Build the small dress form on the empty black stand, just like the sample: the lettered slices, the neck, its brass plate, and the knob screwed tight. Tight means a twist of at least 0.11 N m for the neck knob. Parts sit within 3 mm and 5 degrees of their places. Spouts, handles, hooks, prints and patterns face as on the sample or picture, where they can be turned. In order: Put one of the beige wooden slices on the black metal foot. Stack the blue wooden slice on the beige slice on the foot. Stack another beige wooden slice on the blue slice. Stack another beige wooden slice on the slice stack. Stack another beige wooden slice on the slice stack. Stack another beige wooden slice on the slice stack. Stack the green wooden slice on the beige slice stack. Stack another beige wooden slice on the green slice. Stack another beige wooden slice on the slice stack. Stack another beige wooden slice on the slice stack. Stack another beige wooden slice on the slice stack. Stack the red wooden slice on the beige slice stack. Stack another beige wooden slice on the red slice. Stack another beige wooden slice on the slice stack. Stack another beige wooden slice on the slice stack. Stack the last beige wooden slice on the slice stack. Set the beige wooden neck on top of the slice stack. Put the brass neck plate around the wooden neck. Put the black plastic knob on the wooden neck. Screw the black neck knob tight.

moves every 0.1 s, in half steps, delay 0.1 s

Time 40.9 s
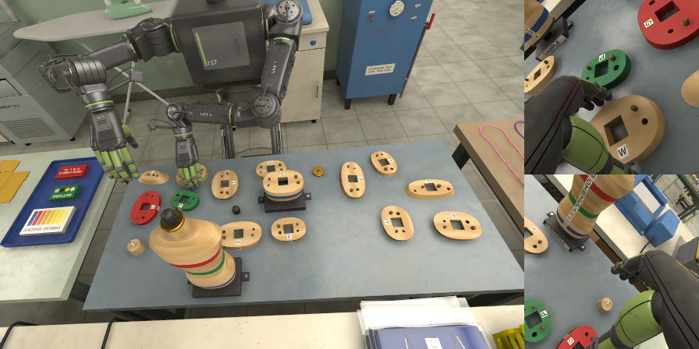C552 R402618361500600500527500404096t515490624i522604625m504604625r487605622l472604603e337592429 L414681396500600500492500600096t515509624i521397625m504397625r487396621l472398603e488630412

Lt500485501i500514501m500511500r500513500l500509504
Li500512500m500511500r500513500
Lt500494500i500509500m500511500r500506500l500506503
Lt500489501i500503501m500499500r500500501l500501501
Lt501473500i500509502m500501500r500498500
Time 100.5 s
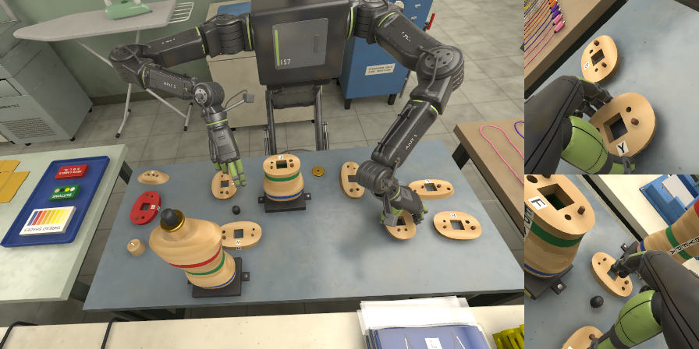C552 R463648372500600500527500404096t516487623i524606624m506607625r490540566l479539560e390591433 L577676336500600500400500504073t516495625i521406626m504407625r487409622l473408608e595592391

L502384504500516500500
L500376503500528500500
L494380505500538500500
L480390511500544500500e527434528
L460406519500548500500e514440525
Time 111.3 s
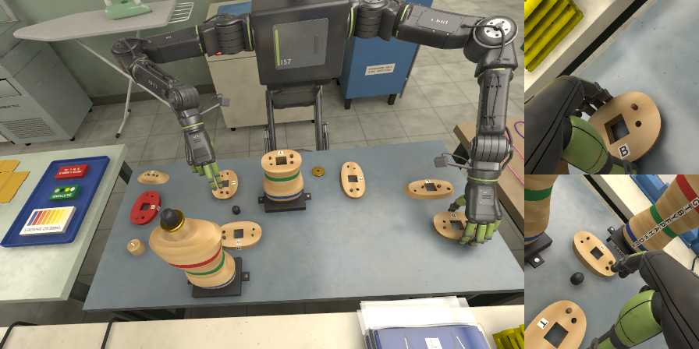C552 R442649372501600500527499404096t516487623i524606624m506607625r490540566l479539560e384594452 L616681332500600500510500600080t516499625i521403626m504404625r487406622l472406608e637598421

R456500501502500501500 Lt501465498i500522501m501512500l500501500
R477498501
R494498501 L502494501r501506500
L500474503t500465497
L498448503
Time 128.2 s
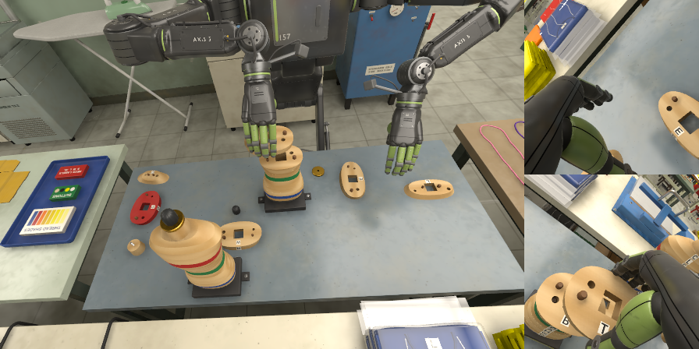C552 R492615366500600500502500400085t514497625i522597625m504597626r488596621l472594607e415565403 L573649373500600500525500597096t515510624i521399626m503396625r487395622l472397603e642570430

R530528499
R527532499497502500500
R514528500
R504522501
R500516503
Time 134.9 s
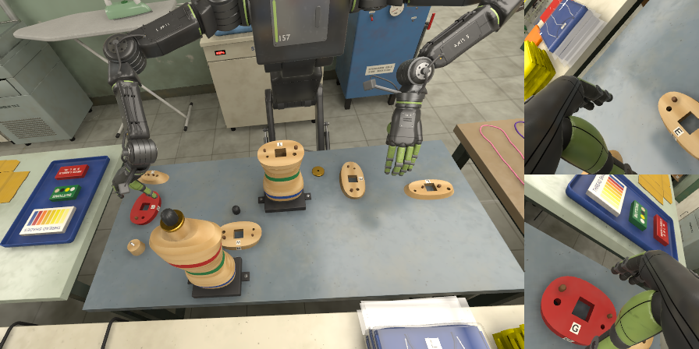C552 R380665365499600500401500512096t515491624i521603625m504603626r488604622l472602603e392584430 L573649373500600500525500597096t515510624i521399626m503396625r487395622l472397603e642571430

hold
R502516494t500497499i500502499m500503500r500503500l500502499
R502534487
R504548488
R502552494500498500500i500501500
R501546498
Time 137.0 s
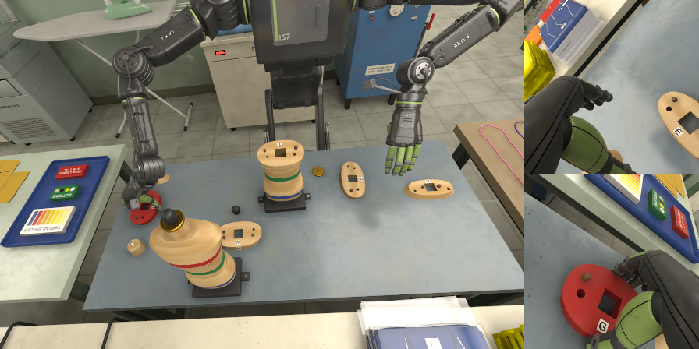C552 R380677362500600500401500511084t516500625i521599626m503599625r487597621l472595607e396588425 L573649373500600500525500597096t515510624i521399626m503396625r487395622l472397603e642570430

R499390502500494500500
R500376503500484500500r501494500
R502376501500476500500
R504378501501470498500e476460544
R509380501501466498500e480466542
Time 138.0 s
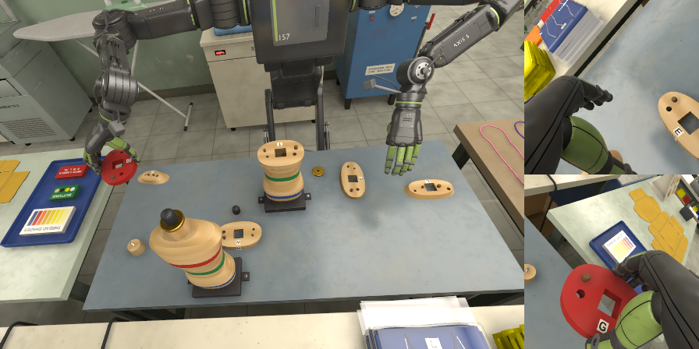C552 R393621362500600500408500460084t516499625i521598626m504599625r488597622l472595607e386572443 L573649373500600500525500597096t515510624i521399626m503396625r487395622l472397603e642570430

R611482502500456500500
R613486503501456498500
R611486505501456498500
R611486505500454500500e512490469
R611488505501454498500e515486464
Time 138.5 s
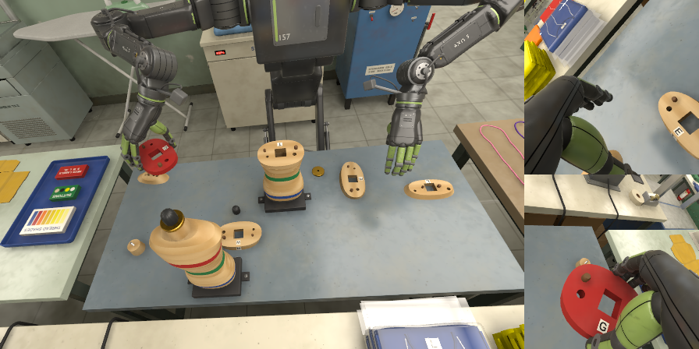C552 R423617363499600500433499426084t516499624i521598626m504599625r488597622l472595607e389570437 L573649373500600500525500597096t515510624i521399626m503396625r487395622l472397603e642570429

R614486504501456498500e522482454
R614486504500458497500
R616486505500458497500
R616486505500460500500
R619486505500462500500
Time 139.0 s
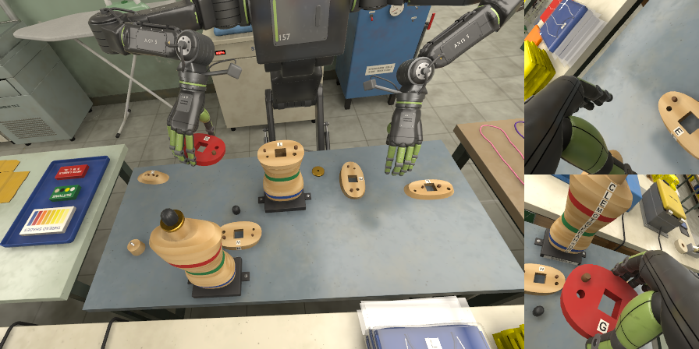C552 R455614364500600500469500405084t516499624i521598626m504599625r488597622l472595607e396566423 L573649373500600500525500597096t515510624i521399626m503396625r487395622l472397603e642570430

R620486503500464497500e553478435
R617486504500468497500
R610486506500472500500
R589490506500480500500t499538497i500479502
R560492505500488497500
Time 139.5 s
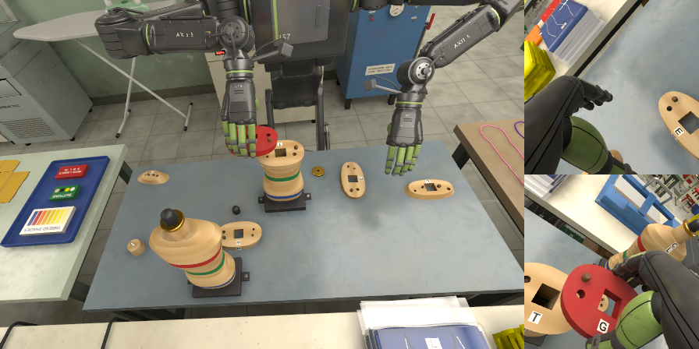C552 R486611365499600500499500400084t516499624i521598626m504599625r488597622l472595607e413562405 L573649373500600500525500597096t515510624i521399626m503396625r487395622l472397603e642570430

R529494503
hold
R496498502500500500500
hold
R499500502
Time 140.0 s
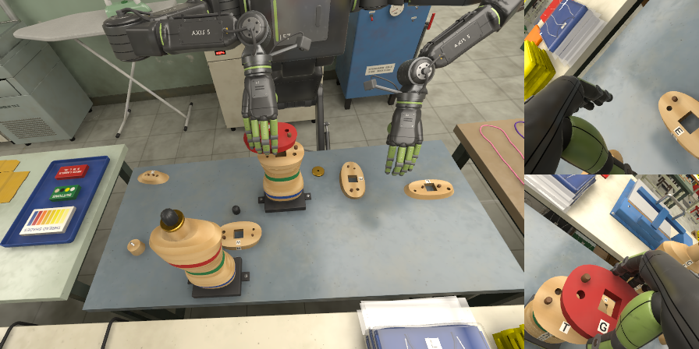C552 R492610365500600500502500400084t515499624i522598626m504599625r488597622l472595607e415562403 L573649373500600500525500597096t515510624i521399626m503396625r487395622l472397603e642570430

R505506503
R513514506497500500500
R521526508
R526532508
R518530505498500499500e516512487
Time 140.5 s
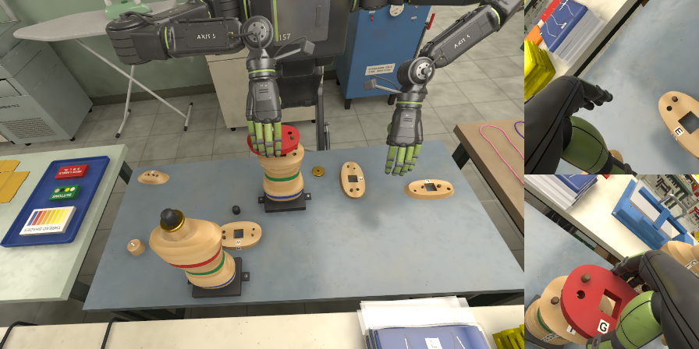C552 R495615366500600499502499400084t515499624i522598626m504599625r488597622l472595607e419565400 L573649373500600500525500597096t515510624i521399626m503396625r487395622l472397603e642570430

R507526505e509508494
R499518504
R498514503t501538497r500493501
R498512503
R498514503
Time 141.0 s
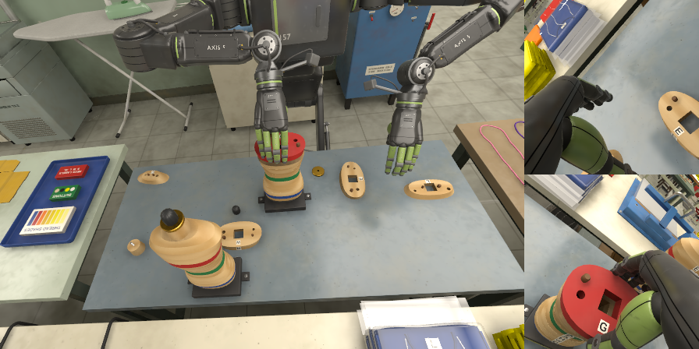C552 R497621366500600498502498400084t515499624i522598626m504599625r488597622l472595607e420567399 L573649373500600500525500597096t515510624i521399626m503396625r487395622l472397603e642570430

R498514503
R498516503
R497520505
R495522504
R495518504
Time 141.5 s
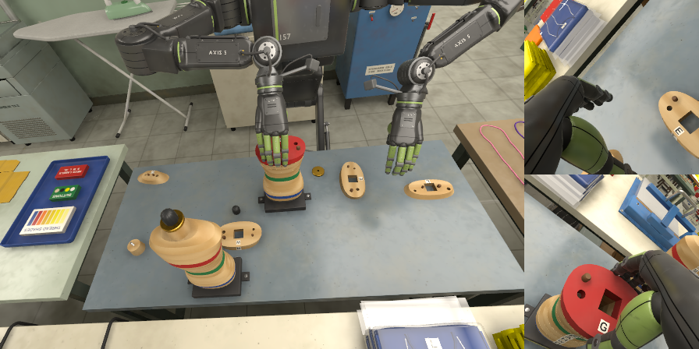C552 R497624366500600497502497400084t515499624i522598626m504599625r488597622l472595607e420569399 L573649373500600500525500597096t515510624i521399626m503396625r487395622l472397603e642570430

hold
Rt502539497r500496500
hold
R497516505t501530499i499485501m500491500r500497500
R496506502t500510501i500495501m500497500r500499500
R496498502500500500500t500499500i500501500m500501500r500501500l500501500
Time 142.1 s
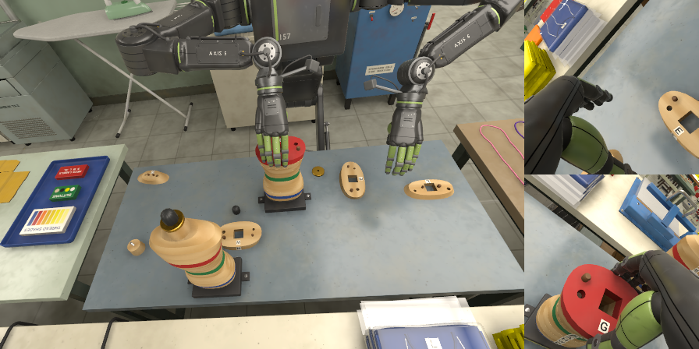C552 R497624366500600498502498400085t515499624i521599625m504599625r487598621l472595607e420569399 L573649373500600500525500597096t515510624i521399626m503396625r487395622l472397603e642570429

R496496502t500497500i500500501m500503500r500502501l500503499
Rt500496500i500504499m500505500r500503500l500505498
Rt500491499i500505499m500507501r500508500l500508496
Rt500492498i499506498m500504500l500507496
Rt500495499i499503499
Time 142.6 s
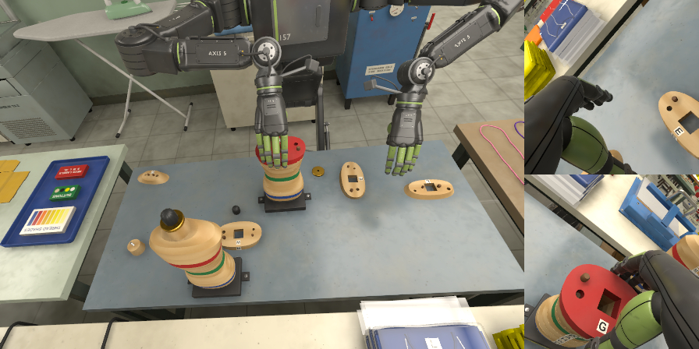C552 R497624366500600498502498400096t515490624i522604625m504606625r487604622l472601604e420569399 L573649373500600500525500597096t515510624i521399626m503396625r487395622l472397603e642570430

R499494502
R499476502
R498452499
R488426486500496500500e488460514
R473410469499492502500e476452524
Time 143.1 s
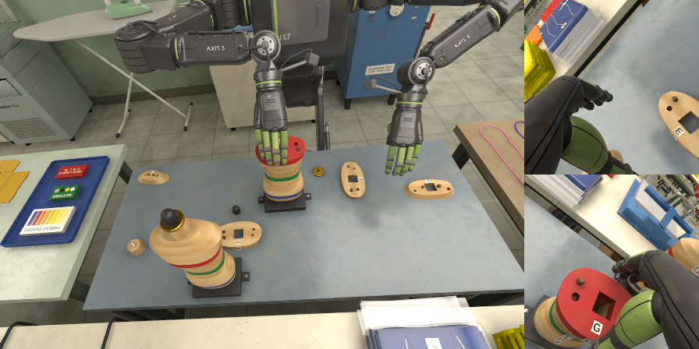C552 R497617365500600498502498400096t515487623i521606624m504606625r487606622l472602603e419564401 L573649373500600500525500597096t515510624i521399626m503396625r487395622l472397603e642570430

R453428448496478502500
R440458429496464502500
R431484420495456504500
R433502421492452504500
R440524432491448506500
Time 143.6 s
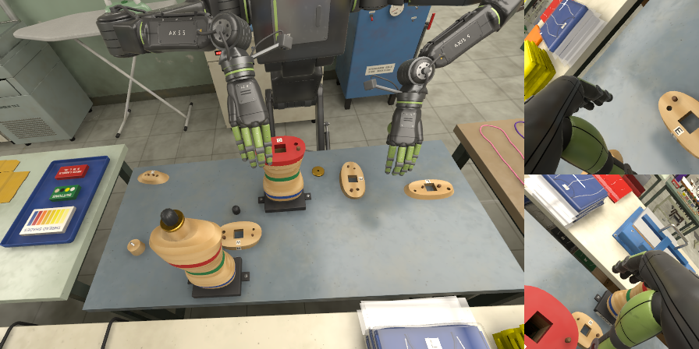C552 R483604348499600494531494405096t515487623i521606624m504606625r487606622l472602603e407564410 L573649373500600500525500597096t515510624i521399626m503396625r487395622l472397603e642570430

R449540440493448507500
R462558456494448508500
R473574472493446510500
R485584487491446509500e501538496
R492586497493446510500
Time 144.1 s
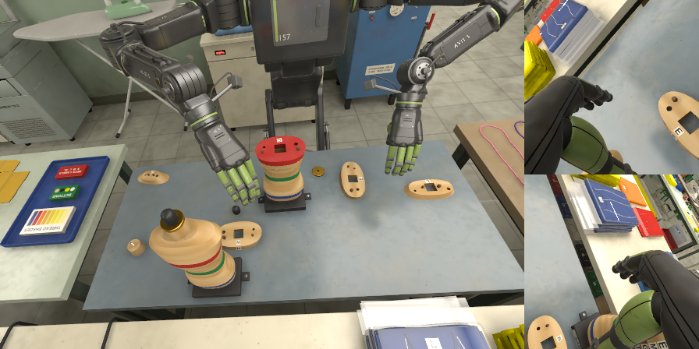C552 R472618334497599486573493432096t515487623i521606624m504606625r487607622l472602603e404574412 L573649373500600500525500597096t515510624i521399626m503396625r487395622l472397603e642570430

R498588503492446511500
R501592506492446511500
R501596506495448511500
R501598506496450512500
R501600506494452513500
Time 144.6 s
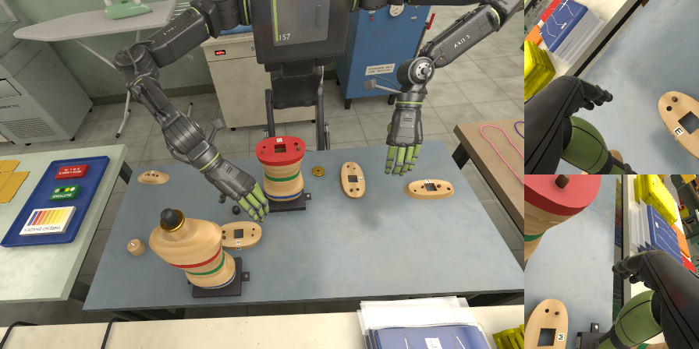C552 R472644333496598479597498474096t515487623i521606624m504606625r487607622l472602603e410588408 L573649373500600500525500597096t515510624i521399626m503396625r487395622l472397603e642570430

R501598506495458511500e536548484
R499578504497470508500e532534486
R499554504497482505500
R500526503498490503500
hold
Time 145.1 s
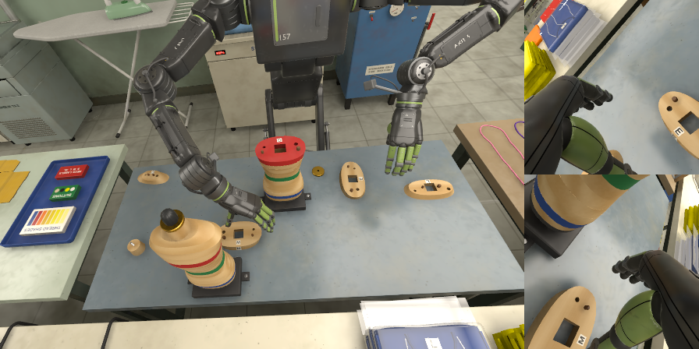C552 R472665334495596474600506502096t515487623i521606624m504606625r487607622l472602603e416597406 L573649373500600500525500597096t515510624i521399626m503396625r487395622l472397603e642570430

hold
hold
R499498502
Ri501500500r500499500
Rm501500500r500480501l500495502
Ri502500500m502500500r501448487l502467504
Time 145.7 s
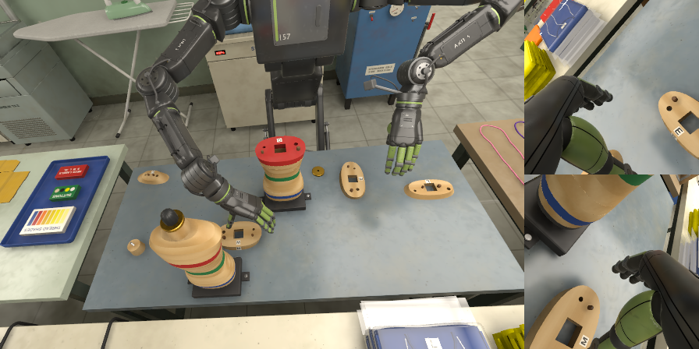C552 R472665333495596474600506503096t515488623i522606624m504606625r487601622l473600604e416597405 L573649373500600500525500597096t515510624i521399626m503396625r487395622l472397603e642570430

Ri502500500r502438457l506441485
Rr502460447l506447457
Rr501487462l501475455
hold
Rr501500495l501501491
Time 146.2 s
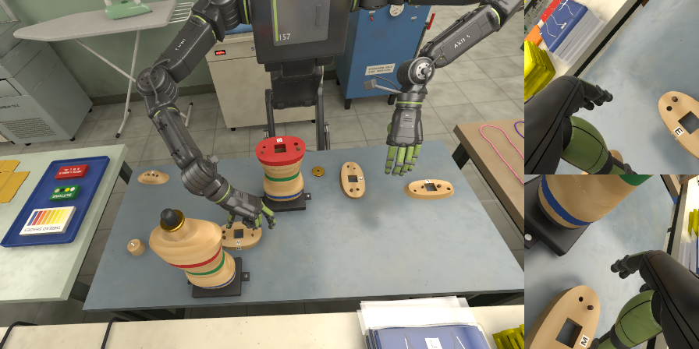C552 R472665333495596474600506503096t515488623i523606624m506606625r489540568l478539563e416597405 L573649373500600500525500597096t515510624i521399626m503396625r487395622l472397603e642570430

Rt500505501i500492501m500493500l501500497
Rt500512501i500484501m500487500l501500498
R499500502t500513501i500485501m500487500
Rt500513500i500489500m500487500
R500500503t500505500m501495500
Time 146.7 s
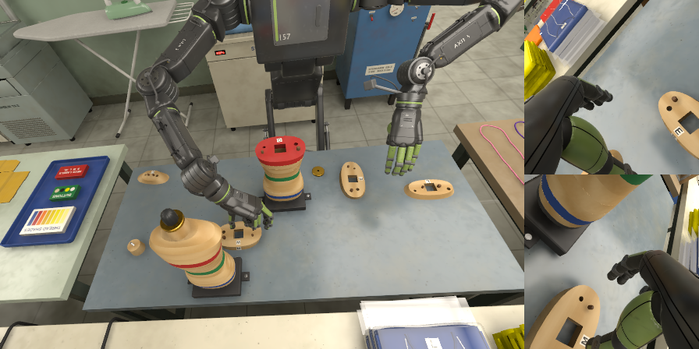C552 R471666333495596474600506503073t515502624i523588625m506591625r490540566l479539560e416597405 L573649373500600500525500597096t515510624i521399626m503396625r487395622l472397603e642570430

R500500503t500506500m501495500
Rt500508500i500497500m500497500l500500499
R499500502t500503500i501500500m500498500l501500500
R499502502i500501500l501500500
Ri500501500l500500501
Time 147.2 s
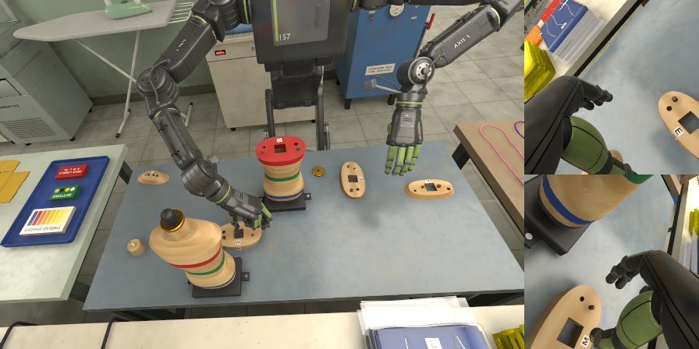C552 R472666333495596474600506503062t515509624i524585625m506586625r490540566l479539559e417597405 L573649373500600500525500597096t515510624i521399626m503396625r487395622l472397603e642570430

R500502503
R497510505
R494524505
R494536505
R497544505
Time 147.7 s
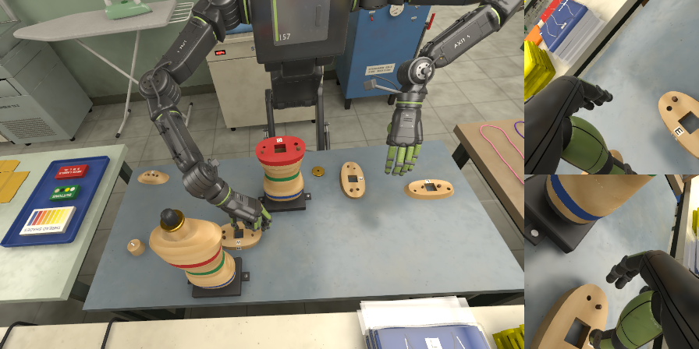C552 R471670334495596474600506503063t515508624i524586625m506586625r490540566l479539560e417599406 L573649373500600500525500597096t515510624i521399626m503396625r487395622l472397603e642570430

R499542504
R500530503l500500499
R499516502
hold
R498504503
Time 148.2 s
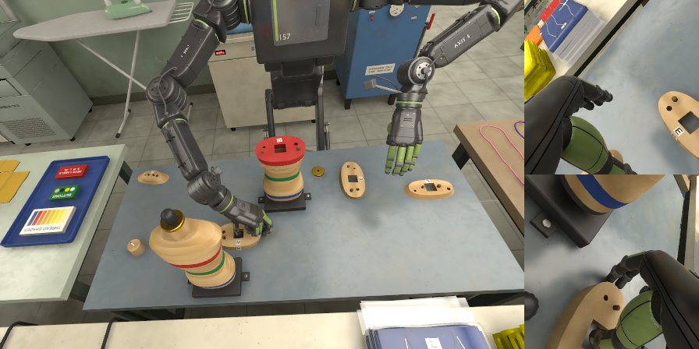C552 R471678334495596474600506503063t515508624i523586625m507586625r490540566l479539559e420604406 L573649373500600500525500597096t515510624i521399626m503396625r487395622l472397603e642570430

hold
Rt500506500i500494500m500494500
Rt500512500i500488500m500488500
Rt500501500i500498500m500499500
Rt500507500i500496500m500499500r500501499
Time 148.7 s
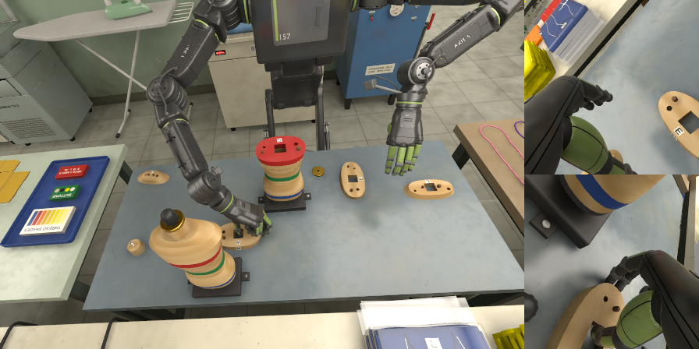C552 R471678334496596474600505503051t515513624i523580625m507580625r490540566l479539559e420604406 L573649373500600500525500597096t515510624i521399626m503396625r487395622l472397603e642570430

Rt501517497i500494499m500493498r500500497l500500498
Rt502529494i499486499m499486497l501500497
R496500502i499485498m499485497r500500497
R496480502t502526493i499483497m499483496r500500497l501501497
R491456506t501527493i499483497m500484496r500500497e480468498
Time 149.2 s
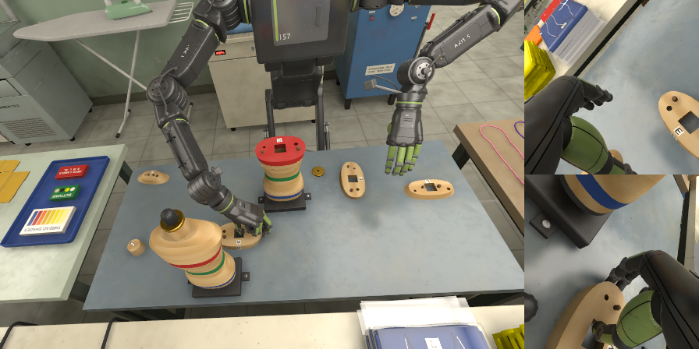C552 R471677334495596474600506503047t516517624i523578625m506580625r491540562l479539556e419603406 L573649373500600500525500597096t515510624i521399626m503396625r487395622l472397603e642570430

R475434522500492500500r500500497l500500498
R455428544503482500500i499485498r500500497l500500498
R438448561504468501500
R428474572506456502500t502529493r499501498l500501498
R426490571507450500500
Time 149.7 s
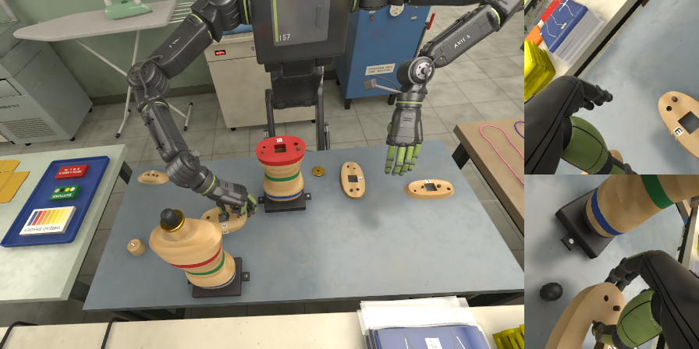C552 R458664347500597476596507525047t515516624i523578625m506579625r490540558l479540553e406595414 L573649373500600500525500597096t515510624i521399626m503396625r487395622l472397603e642570430

R430494566506448499500
R433496565506446499500t502528493i499486498m500486497r500501499l500501499
R435496565506446499500
R434498564504446498500e484488516
R434498564501446498500t501527494r500502499
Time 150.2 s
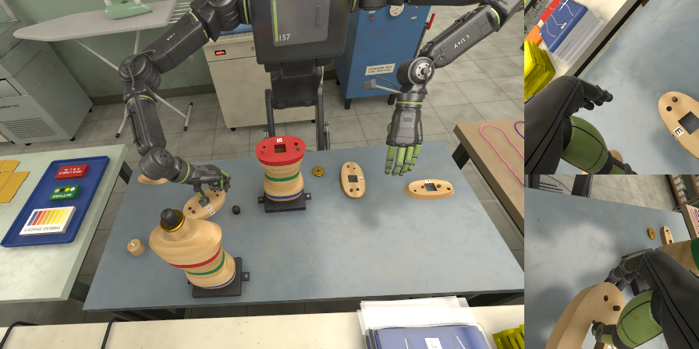C552 R440664364511598481572505569047t515516624i524578625m507579625r490541557l478542551e400593421 L573649373500600500525500597096t515510624i521399626m503396625r487395622l472397603e642570430

R433496565500446497500
R432496570500448497500
R429496570498452496500
R429496570498456496500t502526494i499487498m499487497
R443496558498468496500
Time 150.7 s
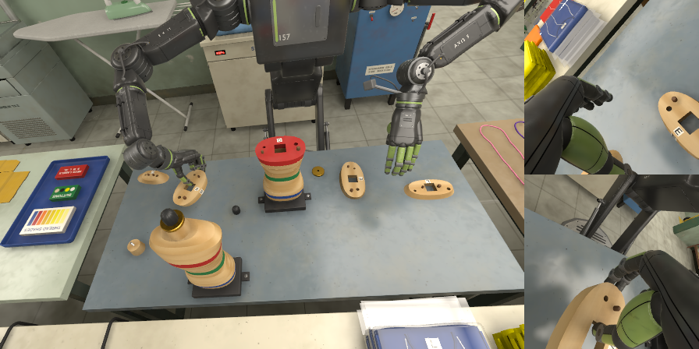C552 R422663383522597486534506594047t515516624i524577625m507579625r490543556l478542551e392589432 L573649373500600500525500597096t515510624i521399626m503396625r487395622l472397603e642570430

R459498542498480499500
R480498522
hold
R502496501
R500496500500500500500
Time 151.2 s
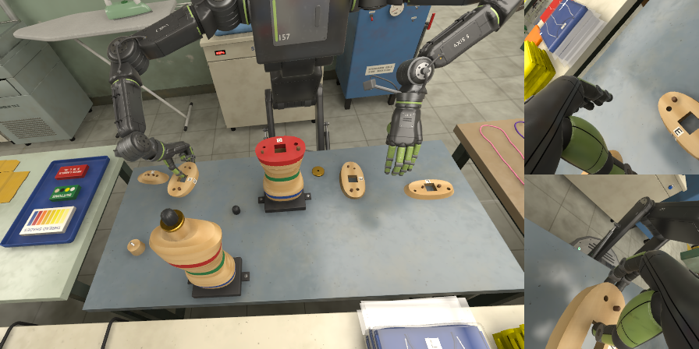C552 R416663388524596488525506597047t515516624i524577625m506579625r490543556l478542551e390588436 L573649373500600500525500597096t515510624i521399626m503396625r487395622l472397603e642570430

hold
hold
B500499501
B500494510
R502498501 B499485527
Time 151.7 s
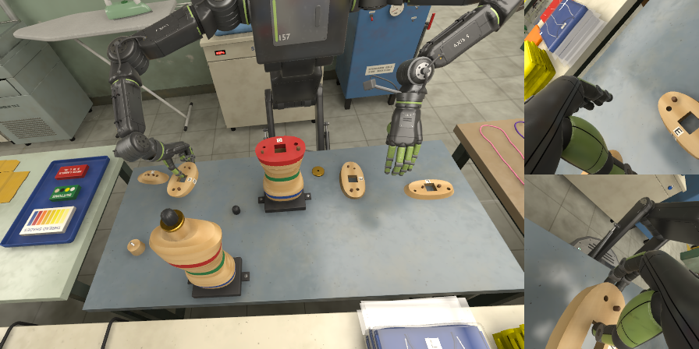C552 R416663387524596488524506597047t515516624i524577625m506579625r490543556l478542551e390588435 L574649374500600500524500597096t515510624i521399626m503396625r487395622l472397603e641570431

B499475545
B500468556
B500466559
B500469555
B500475544
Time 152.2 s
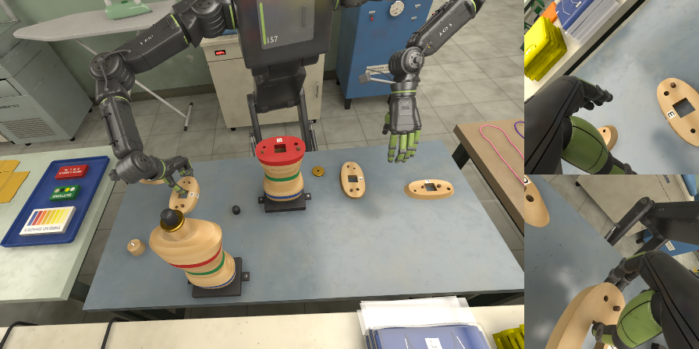C552 R419664368526596493504506600047t515516624i524577625m506579625r490543556l478542551e385588410 L576649386500600500505500600096t515510624i521399626m503396625r487395622l472397603e632570455

L506500502500500500500 B500484528
hold
hold
hold
L500498503
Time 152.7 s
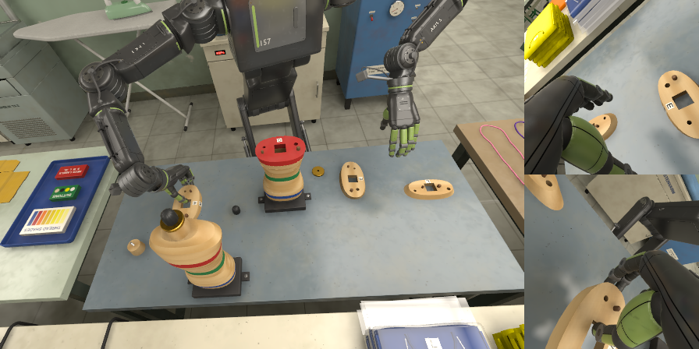C552 R422663364526596494499506600047t515516624i524577625m506579625r490543556l478542551e384588403 L577649389500600500500500600096t515510624i521399626m503396625r487395622l472397603e629570461

hold
hold
hold
hold
hold
